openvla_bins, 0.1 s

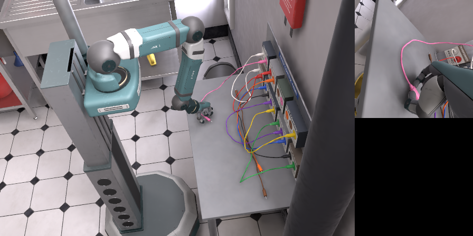R 148 8 1751, 35 74 57, 65 -63 43, 4, tips 18 33 106, 18 59 108, 6 45 64. Camera 1359, -13 -63 -76

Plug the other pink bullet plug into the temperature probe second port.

128 128 128 128 128 128 26 128 128 128 128 128 128 128 128 128
